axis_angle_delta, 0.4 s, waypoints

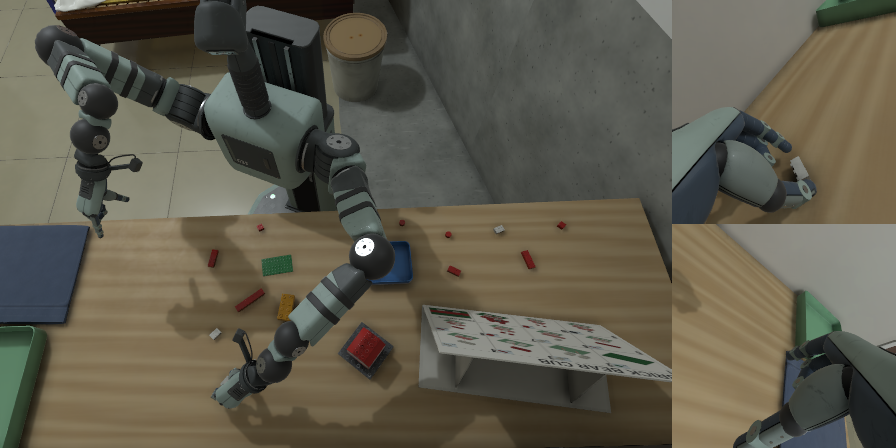R 416 -200 195, 0 0 -100, 100 0 0, 61, tips 13 -11 103, 13 89 104, 5 37 62, -9 33 55. L 632 170 26, -9 -47 -88, -97 25 -4, 22, tips 13 -15 104, 13 -63 106, 6 -36 62, -8 -34 55. Base. Camera 581 475 1037, -37 -21 -91, -40 91 -4

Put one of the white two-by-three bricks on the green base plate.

right position: 0.0 0.0 0.0; rotation: 0.15 -0.99 -0.02 0.1; gripper: 6.1; thumb: 0.0 0.0 0.0; index: 0.1 0.0 0.0; middle: 0.0 0.0 0.0; ring: 0.0 0.0 0.0
left position: 0.0 -0.1 -1.3; rotation: -0.53 -0.84 0.11 0.1; gripper: 2.2; thumb: 0.0 0.0 0.0; index: 0.0 0.0 0.0; middle: 0.0 0.0 0.0; ring: 0.0 0.0 0.0
base: 0.0 0.0 0.0
